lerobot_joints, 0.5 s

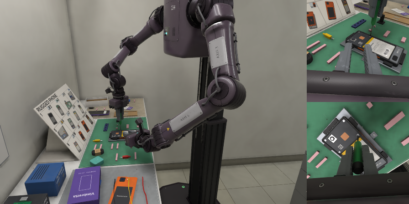R joints 45 42 -83 98 -69 -35 8, 361 -162 102, 0 -1 -100, -78 -63 0, 14. L joints 7 36 -62 76 -12 34 -166, 354 6 90, 31 -93 -21, -95 -31 0, 20. Torso joints 935. Base. Camera 504 862 562, -30 -89 -34, -95 32 0
{"right_j1.pos": 45.4, "right_j2.pos": 42.4, "right_j3.pos": -82.8, "right_j4.pos": 98.3, "right_j5.pos": -68.8, "right_j6.pos": -35.0, "right_j7.pos": 8.3, "right_grip.pos": 13, "left_j1.pos": 7.0, "left_j2.pos": 36.1, "left_j3.pos": -62.2, "left_j4.pos": 76.0, "left_j5.pos": -11.9, "left_j6.pos": 34.4, "left_j7.pos": -165.7, "left_grip.pos": 18, "t1.pos": 935.1, "forward.pos": 0.0, "left.pos": 0.0, "turn_left.pos": 0.0}

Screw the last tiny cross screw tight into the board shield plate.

{"right_j1.pos": 45.8, "right_j2.pos": 43.2, "right_j3.pos": -82.7, "right_j4.pos": 99.4, "right_j5.pos": -68.6, "right_j6.pos": -34.5, "right_j7.pos": 6.6, "right_grip.pos": 0, "left_j1.pos": 6.9, "left_j2.pos": 36.2, "left_j3.pos": -62.2, "left_j4.pos": 76.0, "left_j5.pos": -11.9, "left_j6.pos": 34.4, "left_j7.pos": -165.7, "left_grip.pos": 18, "t1.pos": 935.2, "forward.pos": 0.0, "left.pos": 0.0, "turn_left.pos": 0.0}
